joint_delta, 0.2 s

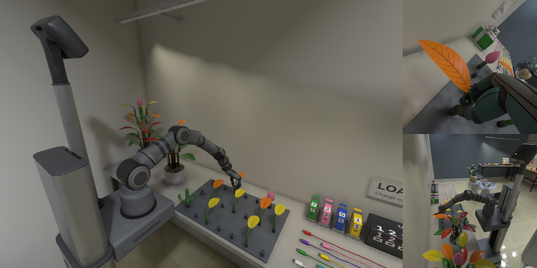R joints 4 61 -9 70 -39 50 107, 569 -189 50, 1 0 -100, 1 -100 0, 4, tips 13 30 104, 21 45 106, 6 48 105. Torso joints 582. Base. Camera -283 -624 715, 74 59 -34, 62 -78 -2

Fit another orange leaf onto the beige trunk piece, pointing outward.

R500482501508502507492496t501507498i499496498m499497499 B500500500
